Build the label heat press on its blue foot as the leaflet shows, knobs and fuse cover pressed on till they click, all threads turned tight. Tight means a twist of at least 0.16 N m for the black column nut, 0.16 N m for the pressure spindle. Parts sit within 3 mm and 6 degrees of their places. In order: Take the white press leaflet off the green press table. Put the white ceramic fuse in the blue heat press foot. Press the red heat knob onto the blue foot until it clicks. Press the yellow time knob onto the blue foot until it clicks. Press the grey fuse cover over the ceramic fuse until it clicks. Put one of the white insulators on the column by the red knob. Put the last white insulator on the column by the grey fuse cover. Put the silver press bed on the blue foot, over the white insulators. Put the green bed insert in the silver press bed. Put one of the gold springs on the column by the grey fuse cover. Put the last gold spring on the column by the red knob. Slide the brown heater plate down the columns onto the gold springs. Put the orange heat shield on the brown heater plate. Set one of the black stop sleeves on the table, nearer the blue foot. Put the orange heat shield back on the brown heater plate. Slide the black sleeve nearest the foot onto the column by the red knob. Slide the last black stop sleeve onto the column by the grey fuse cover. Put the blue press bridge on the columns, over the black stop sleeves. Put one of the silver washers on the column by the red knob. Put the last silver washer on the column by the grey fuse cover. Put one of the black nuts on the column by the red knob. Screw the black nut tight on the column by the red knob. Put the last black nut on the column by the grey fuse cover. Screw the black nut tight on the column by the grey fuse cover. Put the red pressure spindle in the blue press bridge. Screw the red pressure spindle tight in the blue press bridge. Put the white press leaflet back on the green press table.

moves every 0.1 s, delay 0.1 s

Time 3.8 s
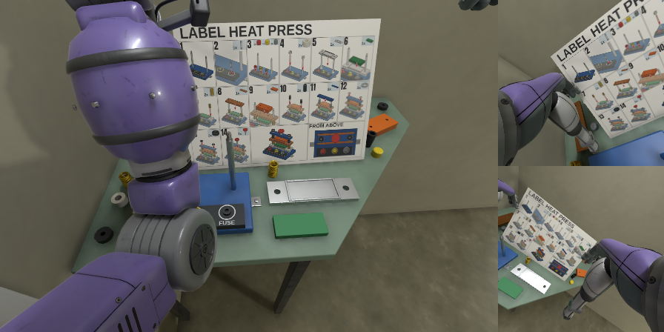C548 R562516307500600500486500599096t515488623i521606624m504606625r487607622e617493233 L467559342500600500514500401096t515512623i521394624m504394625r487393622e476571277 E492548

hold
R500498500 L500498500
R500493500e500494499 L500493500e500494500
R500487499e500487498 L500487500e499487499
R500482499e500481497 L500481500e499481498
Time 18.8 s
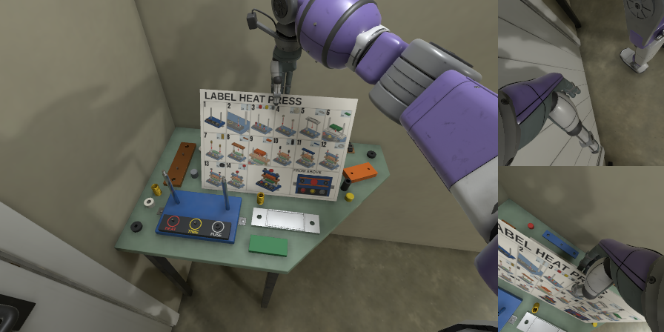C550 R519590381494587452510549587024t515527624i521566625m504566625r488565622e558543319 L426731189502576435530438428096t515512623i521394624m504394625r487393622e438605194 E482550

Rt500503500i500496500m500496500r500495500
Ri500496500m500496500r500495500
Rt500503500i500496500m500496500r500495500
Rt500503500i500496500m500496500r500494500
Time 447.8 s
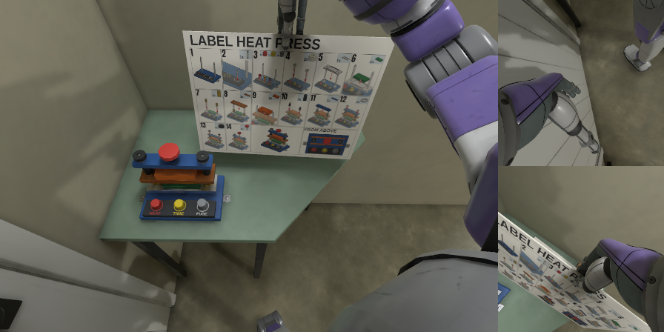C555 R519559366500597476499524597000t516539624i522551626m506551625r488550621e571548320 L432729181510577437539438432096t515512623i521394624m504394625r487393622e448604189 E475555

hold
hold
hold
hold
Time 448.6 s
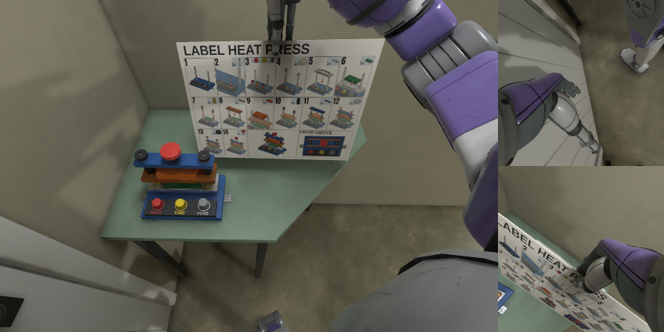C555 R511564367501597476496524597000t517539624i522551626m506550625r488549621e569547321 L432729181510577437539438432096t515512623i521394624m504394625r487393622e448604190 E475555

R472520504500497500500e487499505
R475518503501497500500
R484518502
R494520501
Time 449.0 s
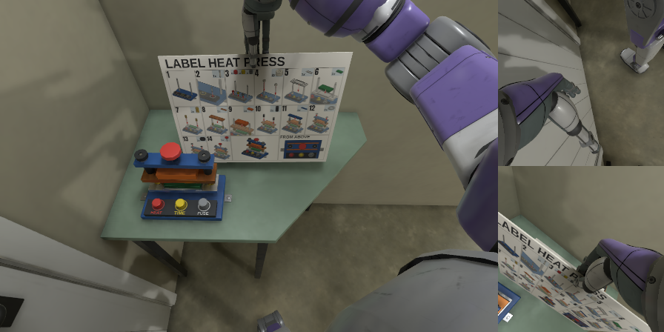C555 R501573368502597476492524597000t516539624i522551626m506551625r488550621e564548322 L432729181510576436539438432096t515512623i521394624m504394625r487393622e448604189 E475555

R500520500
R501518501499500500500
R500516509497500500500
R500513519494500500500
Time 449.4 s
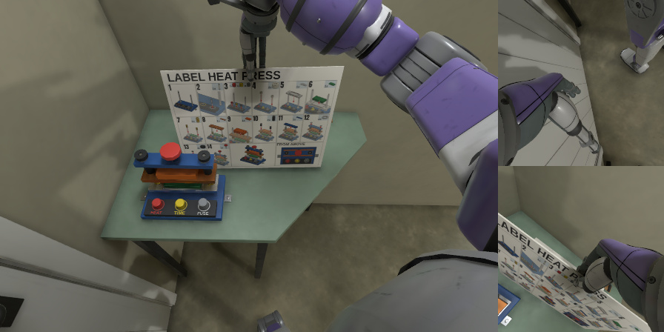C555 R501580369502597475492525596000t516539624i522551626m506551625r488550621e565551321 L432729181510577436539438432096t515512623i521394624m504394625r487393622e448604189 E475555

R500511526492500499500
R500511528491500499500r501496498
R500512528491500499500
R500512526492500499500
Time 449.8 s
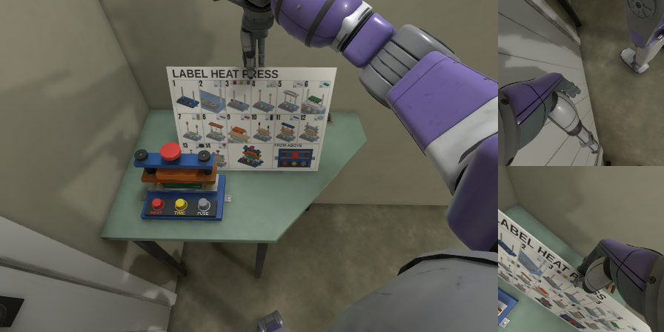C555 R501586381503592461492539592000t516539624i522551626m506551625r488550621e553548324 L432729181510576436539438432096t515512623i521394624m504394625r487393622e448604189 E475555

R499511521493500499500
R500508515495500499500
R500505508
hold
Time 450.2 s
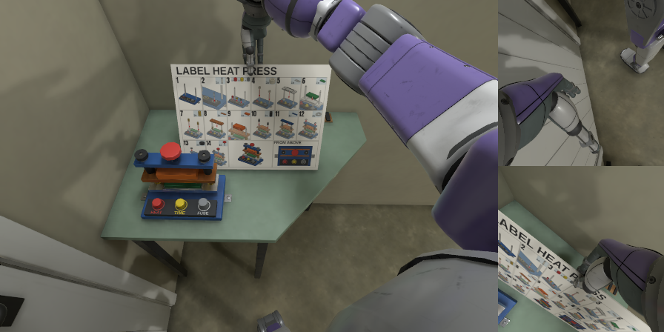C555 R501588387503589454493546589000t516538624i522550625m506550624r488549621e544544326 L432729181510577437539438432096t515512623i521394624m504394625r487393622e448604190 E475555

Rt503532484i497480490m499493496r500498499
hold
Rt502525489i498485493m499494497r500499499
Rt501509497i499495498m500498499r500499500
Rt500499500i501500500m501500500r500501500
Ri501502500m501502500
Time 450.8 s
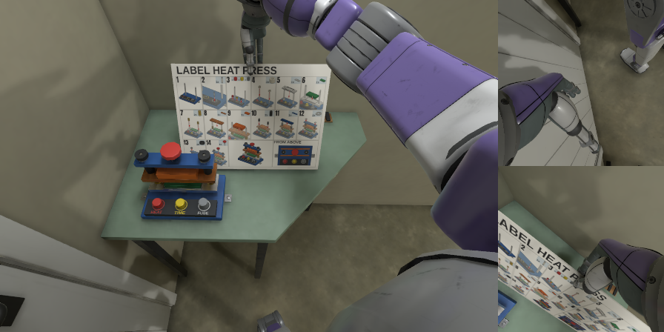C555 R501588387503589455493546589000t515536624i520549625m505549624r488549621e543544326 L432729181510577436539438432096t515512623i521394624m504394625r487393622e448604190 E475555

Rt501500499i501503500m501503500r500503500
Rt501500499i500504500m501504500r500503500
Rt500498499i500508500m501507500r500508500
Rt500492500i500514501m499513501r500515501
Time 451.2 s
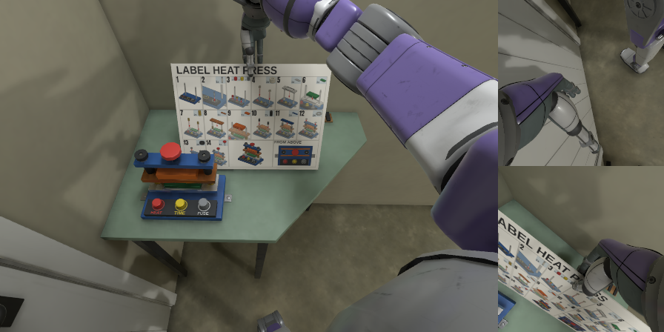C555 R501589387504589455493546589005t516532624i522552625m506552624r488551620e543544326 L432729181510577436539438432096t515512623i521394624m504394625r487393622e448604189 E475555

Rt499486499i500518500m498516501r500519501
Rt499482500i500519500m498516501
Rt499490500m499513501r499512500
Rt500498500m499508500r499508500
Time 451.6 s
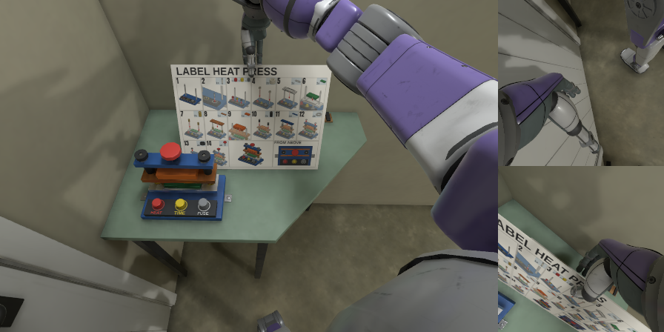C555 R501589387504589455493545589036t515519624i521571625m505569625r488570621e543544326 L432729181510577436539438432096t515512623i521394624m504394625r487393622e448604189 E475555

Rt500502500
Rr500502500
hold
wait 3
R500498501
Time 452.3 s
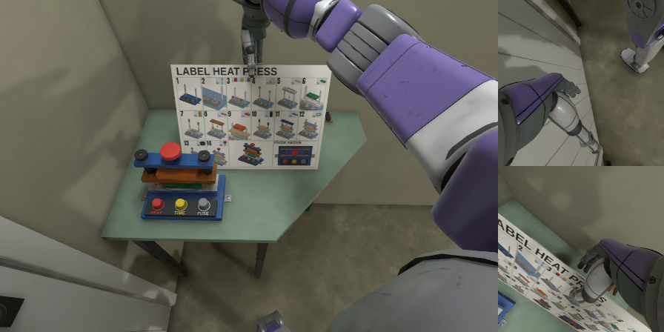C555 R501589387504589455493546589046t515516624i521577625m504577625r487578621e543544326 L432729181510577436539438432096t515512623i521394624m504394625r487393622e448604189 E475555

R500489504
R500480508
R500476509
R502477506502499500500
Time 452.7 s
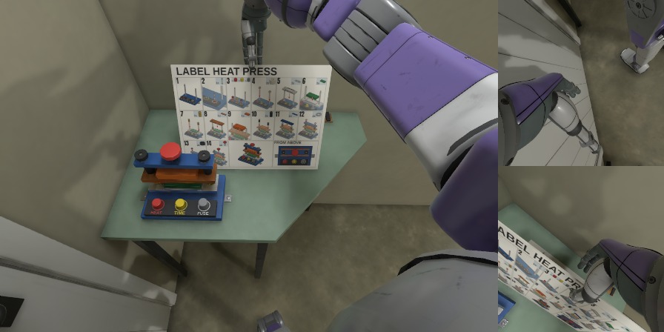C555 R501582390504589454493546589046t515516624i521577625m504577625r487578621e540539327 L432729181510577436539438432096t515512623i521394624m504394625r487393622e448604189 E475555

R512473499506497501500
R522469491509495501500
R532468482511493501500e559506494
R536469476512493502500e563504489
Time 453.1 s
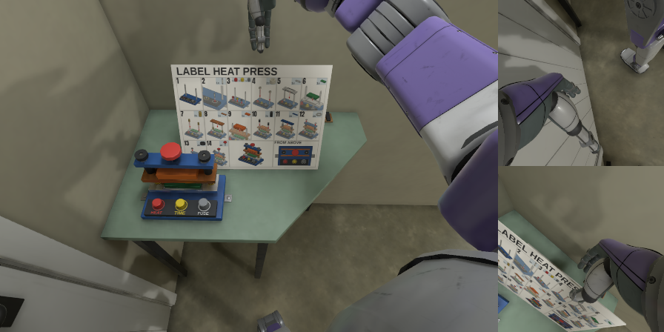C555 R509570387505594466486534593046t515516624i521577625m504577625r488578621e555540326 L432729181510577436539438432096t515512623i521394624m504394625r487393622e448604189 E475555

R538473472511493502500e563504483
R539478470511493503500e561503478
R542484468511493503500e564501470
R543490467512493504500
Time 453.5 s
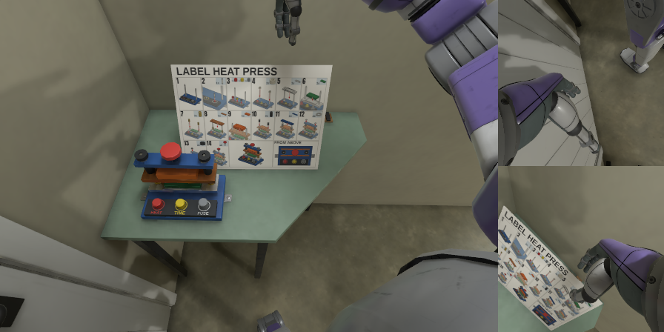C555 R524561377505598482477518596046t515516624i521577625m504577625r488578621e575541320 L432729181510577436539438432096t515512623i521394624m504394625r487393622e448604189 E475555

R539502470512492504500
R531510475511492504500
R518508484506495503500
hold
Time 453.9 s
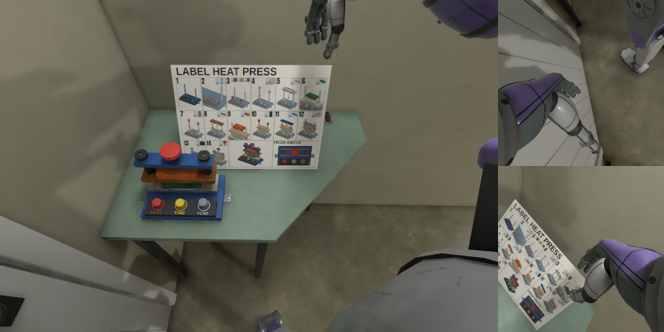C555 R538562366500600500466500594046t515516624i521577625m504577625r488578621e603537300 L431729181510577437539438432096t515512623i521394624m504394625r487393622e448604190 E475555

hold
R499501501
R500500500500500500500
hold
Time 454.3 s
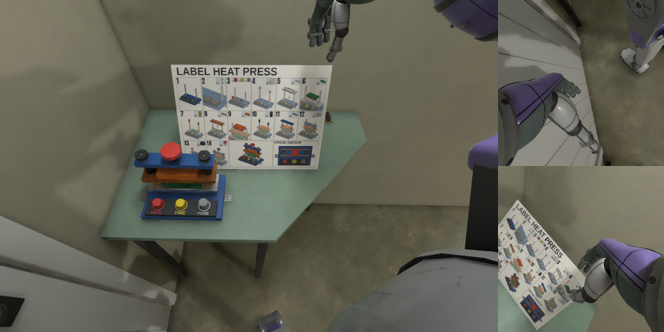C555 R539563366500600500466500594046t515516624i521577625m504577625r488578621e604536299 L432729181510577436539438432096t515512623i521394624m504394625r487393622e448604190 E475555

hold
hold
hold
hold
